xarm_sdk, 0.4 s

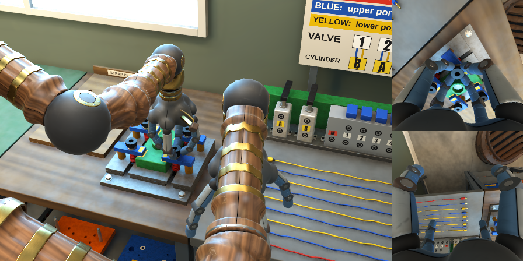R 620 -163 223, 0 0 -100, 0 100 0, 195, tips 0 -110 179, 109 0 179, 0 109 179, -109 0 179. L 595 222 113, 0 0 -100, -53 -85 0, 27, tips 0 23 178, 24 -1 178, 0 -24 178, -23 0 177. Base. Camera 328 -757 952, 25 75 -61, 94 -34 -3
right.set_servo_cartesian([620.2, -162.9, 223.0, 180.0, -0.1, 180.0])
right.set_gripper_position(850)
right.move_thumb(0.0, -109.6, 178.9)
right.move_index(109.4, 0.0, 179.0)
right.move_middle(0.0, 109.4, 179.0)
right.move_ring(-109.4, 0.0, 179.0)
left.set_servo_cartesian([595.0, 221.6, 113.3, -179.8, -0.2, -32.2])
left.set_gripper_position(118)
left.move_thumb(0.0, 22.8, 178.1)
left.move_index(23.5, -0.5, 178.3)
left.move_middle(-0.1, -23.9, 177.6)
left.move_ring(-23.2, -0.1, 177.4)
base.move(0.0, 0.0, 0.0)

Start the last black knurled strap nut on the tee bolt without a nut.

right.set_servo_cartesian([620.3, -163.0, 222.8, 180.0, -0.1, 180.0])
left.set_servo_cartesian([594.7, 221.9, 110.7, -179.9, 0.0, -80.2])
left.set_gripper_position(53)
left.move_thumb(1.0, 4.7, 168.1)
left.move_index(-5.0, -0.3, 160.8)
left.move_middle(1.9, 3.0, 161.7)
left.move_ring(2.1, 1.3, 161.7)
base.move(0.2, -0.1, 0.0)
